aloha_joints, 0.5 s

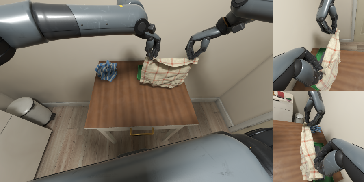R joints -19 114 17 107 137 -58 -28, 476 -373 1090, -21 8 -97, 75 65 -11, 0, tips 17 45 121, 24 54 123, 6 56 124, -13 51 121. L joints 100 31 -83 93 99 -51 29, 516 -180 1091, -22 1 -98, -53 84 13, 0, tips 18 -43 121, 24 -57 124, 6 -57 123, -13 -53 121. Torso joints 696. Base. Head -13 56. Camera 119 -17 1438, 54 -12 -83, -22 -98 0
[1.752, 0.533, -1.444, 1.616, 1.725, -0.895, 0.508, 0.00, 0.018, -0.043, 0.121, 0.024, -0.057, 0.124, 0.006, -0.057, 0.123, -0.013, -0.053, 0.121, -0.333, 1.988, 0.304, 1.867, 2.384, -1.011, -0.496, 0.00, 0.017, 0.045, 0.121, 0.024, 0.054, 0.123, 0.006, 0.056, 0.124, -0.013, 0.051, 0.121, 0.696, 0.000, 0.000, 0.000, -0.223, 0.985]

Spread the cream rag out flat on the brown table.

[1.721, 0.602, -1.430, 1.603, 1.719, -0.885, 0.411, 0.00, 0.019, -0.051, 0.118, 0.023, -0.050, 0.121, 0.006, -0.055, 0.123, -0.013, -0.053, 0.121, -0.527, 2.217, 0.440, 1.804, 2.561, -0.852, -0.547, 0.00, 0.018, 0.052, 0.118, 0.024, 0.048, 0.121, 0.006, 0.053, 0.123, -0.013, 0.051, 0.121, 0.695, 0.000, 0.000, 0.000, -0.223, 0.985]
